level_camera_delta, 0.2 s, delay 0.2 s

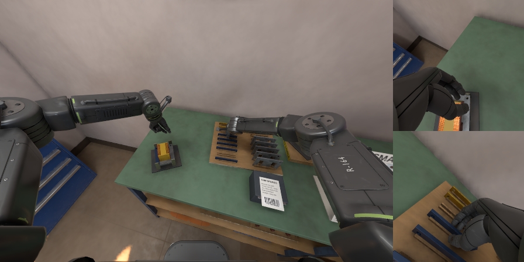R 188 583 530, 1 100 2, 20 -3 98, 15, tips 12 26 105, 20 53 106, 6 53 105, -9 34 55, -18 33 50. L -140 455 440, 50 86 -10, 67 -46 -58, 14, tips 13 -26 104, 20 -53 105, 5 -53 105, -8 -34 55, -18 -33 50. Base. Head 0 46. Camera 1463, 0 72 69, 100 0 0

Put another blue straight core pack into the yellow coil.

R500500500500500500485t500508500i499490500m500492500r500500500l500500500 L500500500t500500501i500500500m500500500r500500500l500500500 B500500500 E501500
